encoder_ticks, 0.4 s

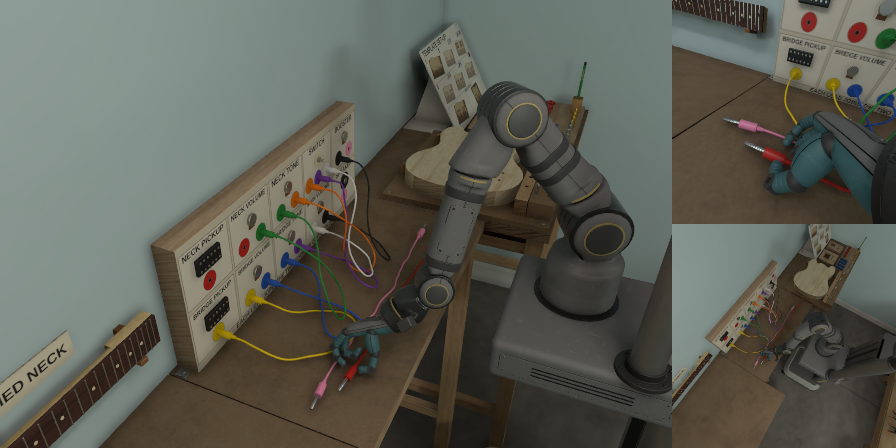R joints -22 33 14 133 12 -34 33, 397 276 10, 3 54 -84, 100 -6 0, 15, tips 14 19 91, 15 57 92, 6 37 62. Torso joints 588. Base. Camera 89 961 797, 37 -76 -53, -90 -43 -2
1795,2423,2211,3558,2185,1666,2420,15,14,19,91,15,57,92,6,37,62,588,0,0,2048

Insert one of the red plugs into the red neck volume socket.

1782,2454,2209,3543,2196,1646,2413,6,14,25,91,15,49,92,6,37,63,588,0,0,2048
